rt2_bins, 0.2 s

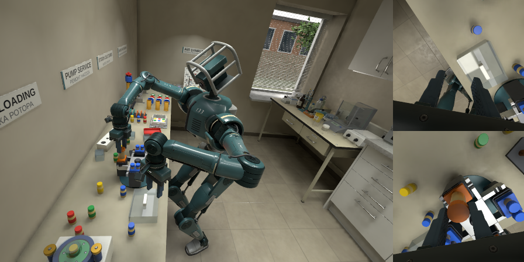R 498 5 181, 0 -1 -100, -62 -78 1, 34. L 408 350 214, -1 0 -100, 49 -87 0, 44. Base. Camera 534 849 762, -41 -78 -48, -91 39 14

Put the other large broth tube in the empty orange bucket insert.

0 128 128 108 128 128 128 186 128 128 128 128 128 128 153 128 128 128
